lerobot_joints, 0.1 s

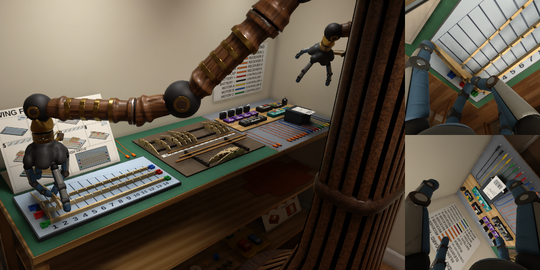R joints 106 81 -119 135 21 -70 -42, 485 -591 1093, 49 -41 -77, 11 90 -41, 195, tips 0 -110 179, 109 0 179, 0 109 179, -109 0 179. L joints 52 36 -3 54 2 -90 41, 528 788 847, -1 -1 -100, 2 -100 1, 0, tips 0 7 178, 120 0 176, 0 -9 178, -116 0 177. Torso joints 535. Base. Camera -478 1077 1483, 67 -62 -40, -66 -75 5
{"right_j1.pos": 105.6, "right_j2.pos": 81.3, "right_j3.pos": -119.2, "right_j4.pos": 135.2, "right_j5.pos": 21.0, "right_j6.pos": -70.2, "right_j7.pos": -42.4, "right_grip.pos": 100, "right_thumb_x.pos": 0.0, "right_thumb_y.pos": -109.6, "right_thumb_z.pos": 178.9, "right_index_x.pos": 109.4, "right_index_y.pos": 0.0, "right_index_z.pos": 179.0, "right_middle_x.pos": 0.0, "right_middle_y.pos": 109.4, "right_middle_z.pos": 179.0, "right_ring_x.pos": -109.5, "right_ring_y.pos": 0.0, "right_ring_z.pos": 179.0, "left_j1.pos": 52.3, "left_j2.pos": 35.8, "left_j3.pos": -3.0, "left_j4.pos": 54.1, "left_j5.pos": 1.7, "left_j6.pos": -90.3, "left_j7.pos": 41.5, "left_grip.pos": 0, "left_thumb_x.pos": 0.0, "left_thumb_y.pos": 7.0, "left_thumb_z.pos": 177.9, "left_index_x.pos": 119.7, "left_index_y.pos": 0.0, "left_index_z.pos": 175.8, "left_middle_x.pos": -0.3, "left_middle_y.pos": -9.2, "left_middle_z.pos": 178.3, "left_ring_x.pos": -116.2, "left_ring_y.pos": 0.2, "left_ring_z.pos": 176.5, "t1.pos": 534.9, "forward.pos": 0.0, "left.pos": 0.0, "turn_left.pos": 0.0}

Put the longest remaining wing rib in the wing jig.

{"right_j1.pos": 105.6, "right_j2.pos": 81.3, "right_j3.pos": -119.2, "right_j4.pos": 135.2, "right_j5.pos": 21.0, "right_j6.pos": -70.2, "right_j7.pos": -42.4, "right_grip.pos": 100, "right_thumb_x.pos": 0.0, "right_thumb_y.pos": -109.6, "right_thumb_z.pos": 178.9, "right_index_x.pos": 109.4, "right_index_y.pos": 0.0, "right_index_z.pos": 179.0, "right_middle_x.pos": 0.0, "right_middle_y.pos": 109.4, "right_middle_z.pos": 179.0, "right_ring_x.pos": -109.4, "right_ring_y.pos": 0.0, "right_ring_z.pos": 179.0, "left_j1.pos": 52.1, "left_j2.pos": 35.6, "left_j3.pos": -3.0, "left_j4.pos": 53.2, "left_j5.pos": 1.5, "left_j6.pos": -88.6, "left_j7.pos": 41.6, "left_grip.pos": 0, "left_thumb_x.pos": 0.0, "left_thumb_y.pos": -22.3, "left_thumb_z.pos": 155.5, "left_index_x.pos": 119.3, "left_index_y.pos": 0.0, "left_index_z.pos": 176.0, "left_middle_x.pos": 0.7, "left_middle_y.pos": 33.8, "left_middle_z.pos": 139.3, "left_ring_x.pos": -115.9, "left_ring_y.pos": 0.2, "left_ring_z.pos": 176.7, "t1.pos": 534.9, "forward.pos": 0.0, "left.pos": 0.0, "turn_left.pos": 0.0}
